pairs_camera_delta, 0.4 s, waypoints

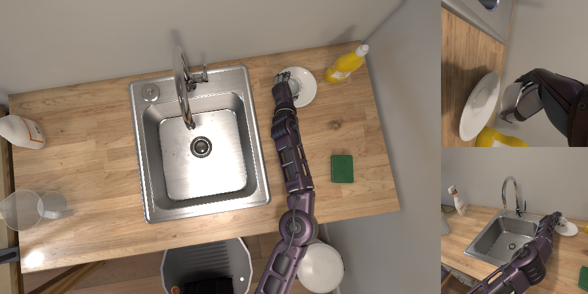R 229 -195 929, 63 -45 63, -61 -79 4, 60, tips 13 7 105, 18 80 107, 4 78 105, -11 75 102, -23 76 91. Camera 1890, 0 -12 -99

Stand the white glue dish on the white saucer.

position x=+32 y=-12 z=+0 rotation rx=+0.1 ry=+0.1 rz=+0.0 grip=-15 thumb thumb_x=-1 thumb_y=+9 thumb_z=+0 index index_x=+0 index_y=-1 index_z=+0 middle middle_x=+0 middle_y=-8 middle_z=+0 ring ring_x=+0 ring_y=+0 ring_z=+0 little little_x=+0 little_y=+0 little_z=+0
